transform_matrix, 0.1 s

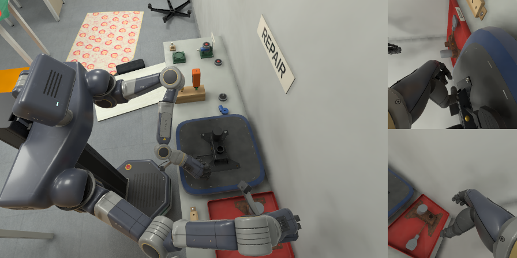R 677 -319 360, 0 1 -100, 98 21 0, 88, tips 15 -5 124, 20 98 126, 4 98 125, -13 99 122, -28 99 105. L 514 -61 109, 70 35 -62, -47 88 -3, 11, tips 17 -28 107, 18 -65 107, 7 -43 74, -10 -41 66, -21 -39 60. Base. Camera 460 -374 1039, 0 49 -87, 100 -3 -2
right matrix: -0.209 0.978 -0.004 0.677 0.978 0.209 0.007 -0.319 0.007 -0.003 -1.000 0.360; gripper: 0.088; thumb: 0.015 -0.005 0.124; index: 0.020 0.098 0.126; middle: 0.004 0.098 0.125; ring: -0.013 0.099 0.122; little: -0.028 0.099 0.105
left matrix: -0.536 -0.466 0.704 0.514 -0.311 0.884 0.348 -0.061 -0.785 -0.033 -0.619 0.109; gripper: 0.011; thumb: 0.017 -0.028 0.107; index: 0.018 -0.065 0.107; middle: 0.007 -0.043 0.074; ring: -0.010 -0.041 0.066; little: -0.021 -0.039 0.060
base: 0.000 0.000 0.000

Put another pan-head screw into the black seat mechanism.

right matrix: -0.209 0.978 -0.004 0.677 0.978 0.209 0.005 -0.319 0.006 -0.003 -1.000 0.360; middle: 0.004 0.098 0.126; little: -0.028 0.099 0.106
left matrix: -0.534 -0.445 0.718 0.513 -0.285 0.895 0.343 -0.060 -0.796 -0.022 -0.605 0.095; thumb: 0.017 -0.028 0.106; middle: 0.007 -0.043 0.073; little: -0.022 -0.039 0.059
